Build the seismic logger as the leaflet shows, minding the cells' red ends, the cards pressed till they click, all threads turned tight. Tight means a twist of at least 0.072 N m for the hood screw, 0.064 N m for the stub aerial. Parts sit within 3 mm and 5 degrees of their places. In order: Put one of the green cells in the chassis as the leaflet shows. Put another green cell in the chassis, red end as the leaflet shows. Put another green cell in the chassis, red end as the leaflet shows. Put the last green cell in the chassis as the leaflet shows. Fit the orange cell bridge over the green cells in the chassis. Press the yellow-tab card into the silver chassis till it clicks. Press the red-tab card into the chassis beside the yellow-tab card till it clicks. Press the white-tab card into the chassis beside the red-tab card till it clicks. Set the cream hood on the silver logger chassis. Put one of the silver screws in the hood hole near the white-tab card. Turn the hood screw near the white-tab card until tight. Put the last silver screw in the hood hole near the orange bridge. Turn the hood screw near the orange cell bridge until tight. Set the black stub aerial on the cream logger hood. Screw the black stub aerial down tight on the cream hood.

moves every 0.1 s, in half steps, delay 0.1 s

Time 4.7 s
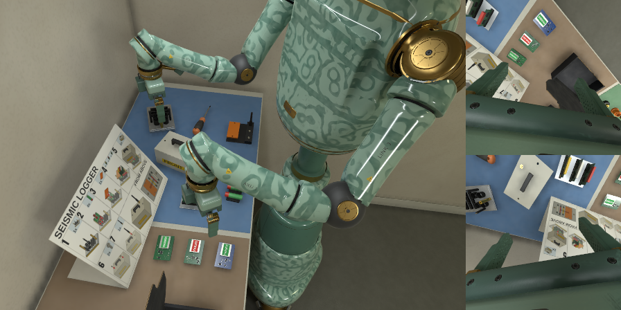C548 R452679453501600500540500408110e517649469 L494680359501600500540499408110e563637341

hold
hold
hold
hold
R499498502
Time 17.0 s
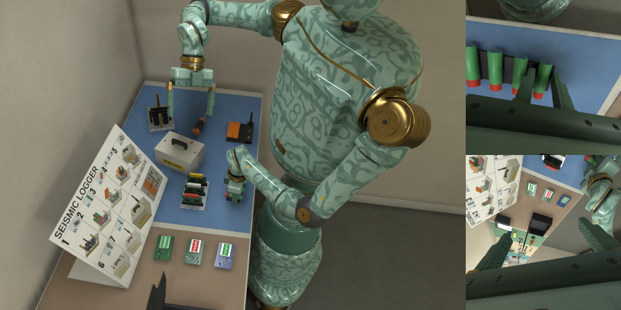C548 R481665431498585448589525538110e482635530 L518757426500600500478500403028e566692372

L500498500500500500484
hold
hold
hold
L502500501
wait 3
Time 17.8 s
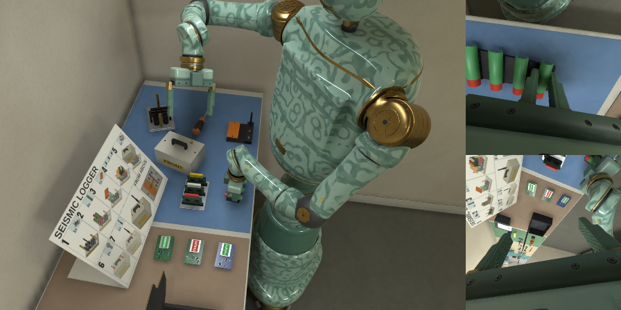C548 R481665431498585448589525538110e482635530 L518757426500600500478500403017e566692372

R508488473502500501460 L500460500500502500500
R517478445502500501460 L499422497502504501500
R520474431499500502460 L490404485510512508500
R521474434499500502466 L480398475517522514500
R522474436 L471396466524532523500
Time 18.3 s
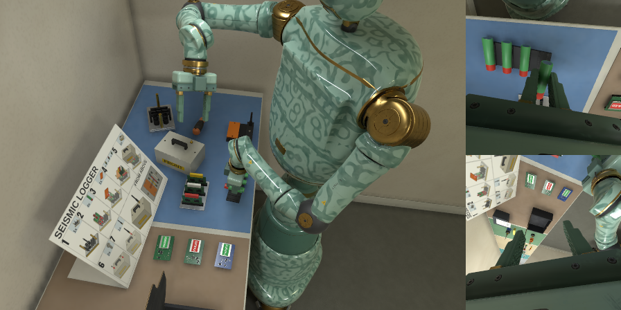C548 R484661420498585448589526538049e478633520 L517741424496600506471504404017e566691367

R519476442 L464394462530540528500
R511484463 L462392458530542533500
L463390456528542536500
L462388458529540539500
L462388458527538542500
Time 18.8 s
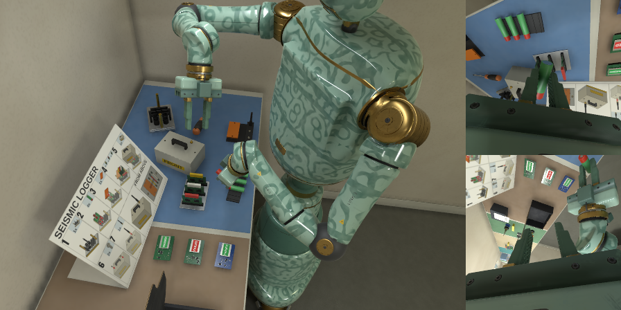C548 R487657410497585448589526538037e474629507 L507712413476590536436513424017e569683345

L463388456525536546500e530474450
L463386455524536548500e529478461
L463386455523532549500e526482469
L463384456521528553500e519486478
R502500501 L459394466519526552500e504494493
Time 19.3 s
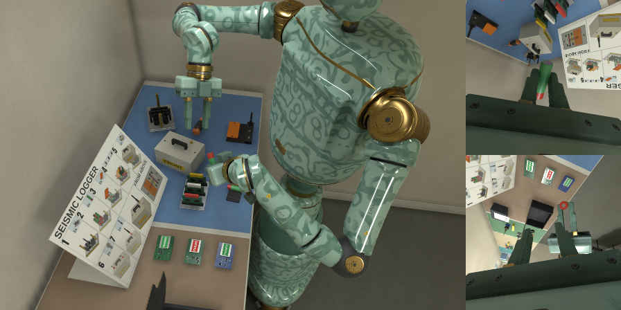C548 R487657410497585448589526538037e474629507 L497682401459564565413494451017e577676332

L456412480518522546500e488504509
L457460511511514529500
L466504536
L480512532
hold
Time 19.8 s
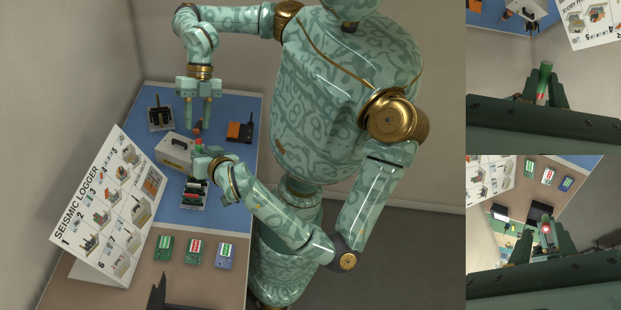C548 R487657410497585448589526538037e474629507 L487670402455545577411475462017e573677336

hold
hold
hold
hold
hold
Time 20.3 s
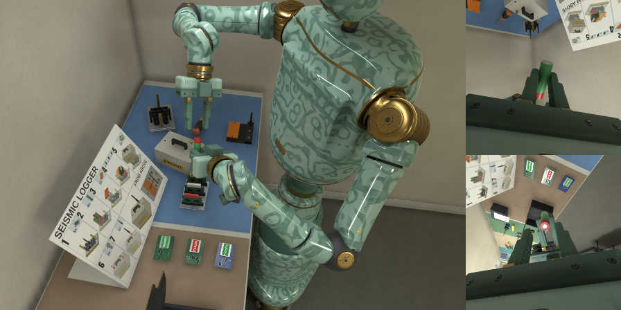C548 R488657410497585448589526538037e474629507 L487670403454545576411475462017e572677337

R501498503
hold
hold
hold
R502514488500500500495
R504530477500500500489
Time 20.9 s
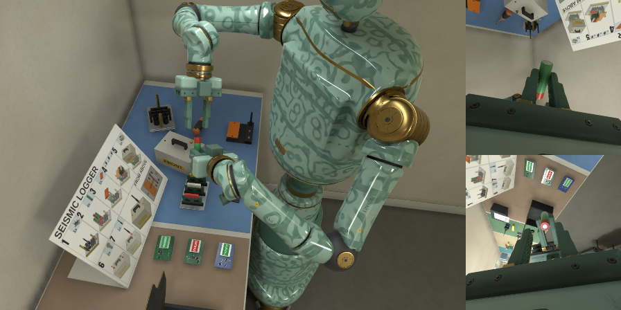C548 R487657410497585448589526538037e474629507 L487670403454546576411475462017e572677337

R506538473498498499500
R504534477
R503520486
hold
hold
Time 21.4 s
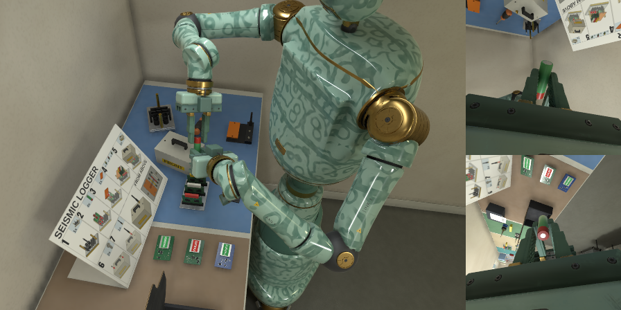C548 R488665404498585447588526539026e474635502 L487670403454546576411475462017e572677337

R502498501500502500484
L500500500
hold
hold
L500500500499498502517
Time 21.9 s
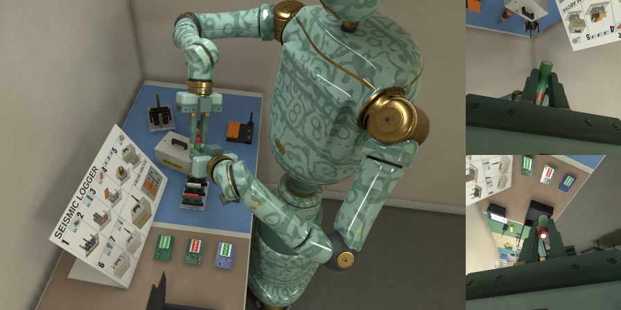C548 R488665404498585447589526538017e474635502 L487671403454545576411475462017e572677337

hold
L502500501500500500500
hold
L503496495
L522478464
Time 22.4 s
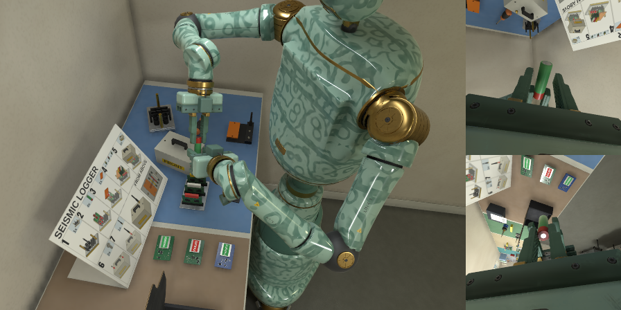C548 R489665404498585447589526538017e474635502 L487671403454545576411474462034e572678337

L538462439
L531470453
hold
hold
hold
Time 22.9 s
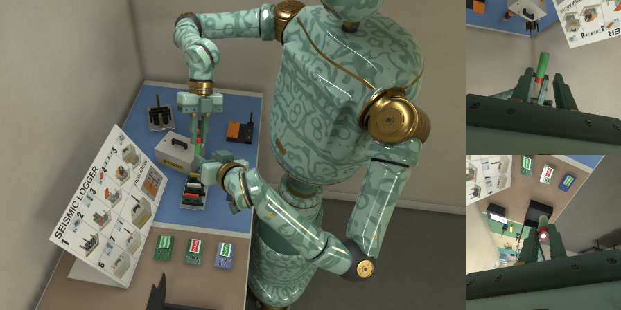C548 R489665404498585447589526538017e474635502 L492665393454545576411474461034e578673329

L502500501
hold
R503498499
R503498499
hold
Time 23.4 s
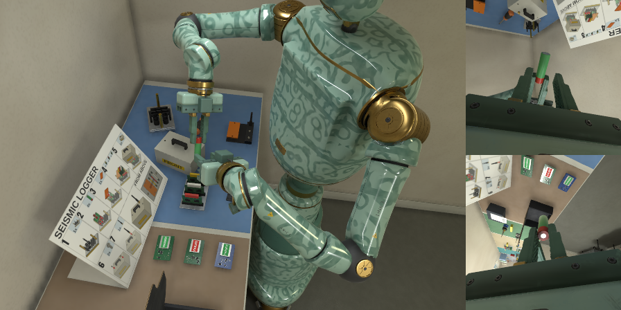C548 R489665404498585447589526538017e474635502 L492665393454545576411474462034e578673329

hold
hold
R483500550 L516546529468522517500
R467502601 L530596558437546531500e478518527
R461502625501498498500 L535610572426556534500e473522536
R464502618 L536610571427558533500
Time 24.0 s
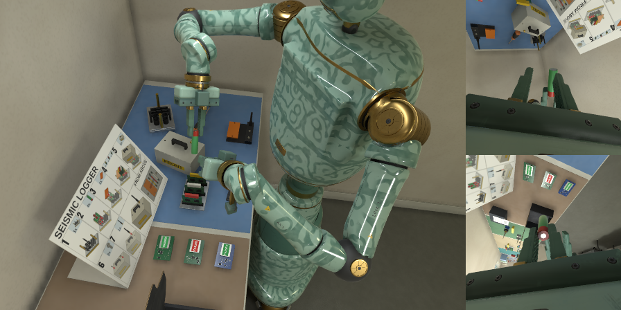C548 R485665414498585447589526538017e476635514 L495676399460557572411457485034e576675332

R479500571 L538610563429564529500
R495500522 L539608558434570525500
L537608557437574518500e453516556
L537608562440576513500
L537604564446580507500
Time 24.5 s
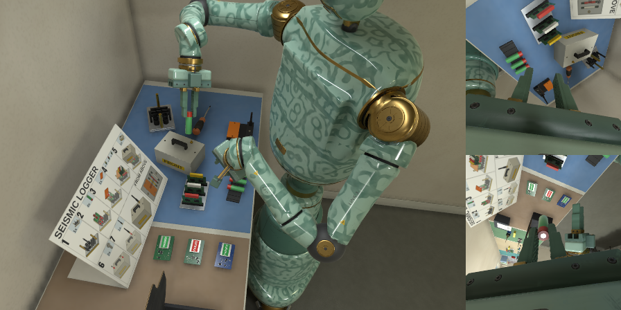C548 R480665430499585448588525539017e482634529 L505706417479588543443453567034e565680345

L538602563450584500500
L537602557453582494500e454508591
L532600550458574493500
L520592534472550496500
L509578517487524499500
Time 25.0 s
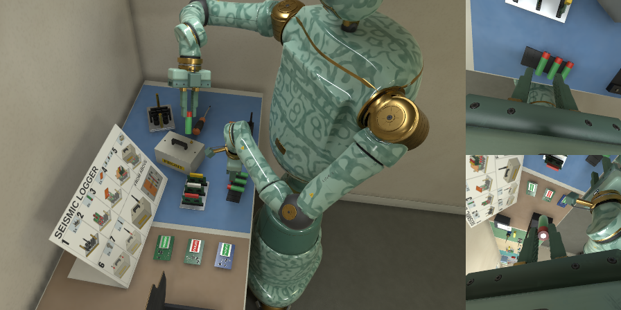C548 R480665430499585448588525539017e482634529 L515734433499600506512494599034e552682368

L506546506
hold
hold
hold
hold
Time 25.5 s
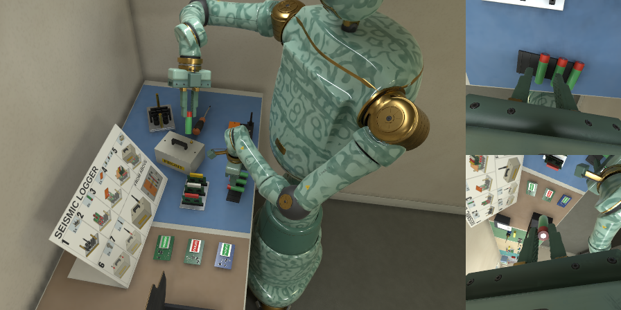C548 R480665430499585448588525539017e482634529 L516745436500600500522500597034e553684373

hold
hold
R500500500
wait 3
L504524497500504500494
L506546497501506498493
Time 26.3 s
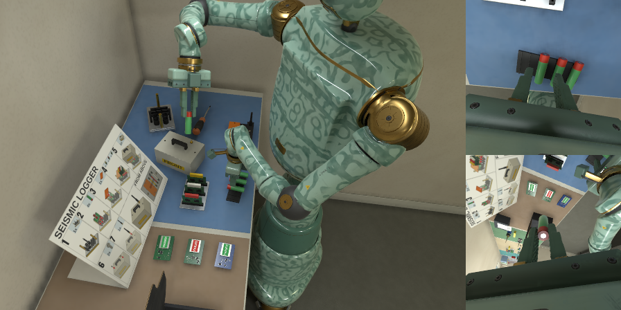C548 R480665430499585448588525539017e482634529 L516745436500600500522500598034e553684373

L505546498
L503534499
L500528500
L500524500
L502514501
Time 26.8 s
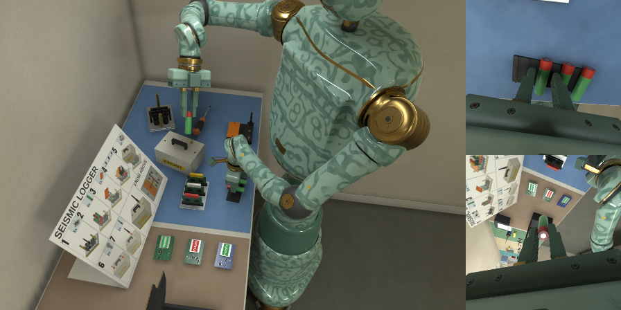C548 R480665430499585448588525539017e482634529 L517756435501600500525499597027e555686375

hold
L500500500
L500500500499500502484
hold
hold
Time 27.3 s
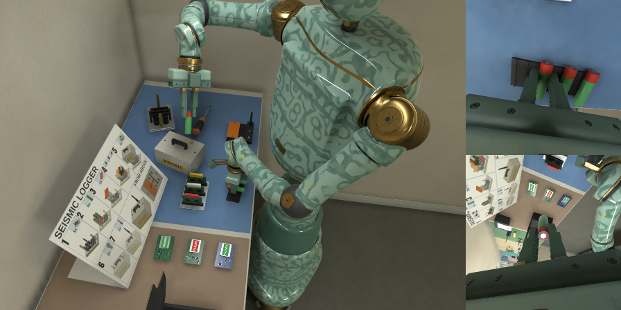C548 R480665430499585448588525539017e482634529 L517758435500600500525500597019e556686376

hold
hold
hold
R482522545507500499500 L501458498
R465546588515500502500 L500418496503496499500
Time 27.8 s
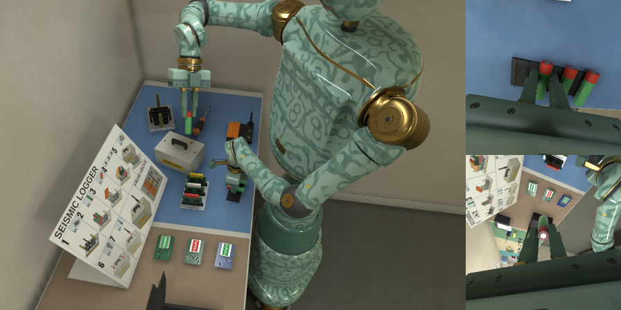C548 R479666431499586448588525539017e482634529 L517757435500600500525500597019e556686376

R461556607518498501500 L493402484511478501500
R461556607519498499500 L487400470521460503500
R460554601519500499500 L484406455528450504500
R458554600518500501500 L481410448532442504500e536494424
R460554606518498501500 L481412448535440503500
